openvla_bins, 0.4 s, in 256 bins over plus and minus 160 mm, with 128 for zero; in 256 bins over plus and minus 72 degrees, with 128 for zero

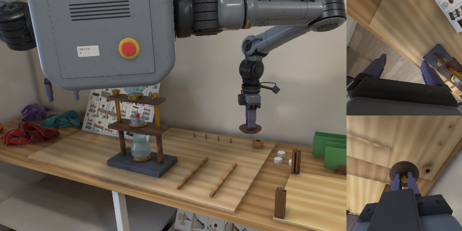R 294 29 1229, 6 94 33, 0 -33 94, 20. L -439 -71 1299, 6 94 32, 100 -6 -1, 93. Base. Camera 611, -7 -94 -33

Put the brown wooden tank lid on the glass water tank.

78 61 123 128 128 128 0 128 128 128 128 128 128 251 128 128 128
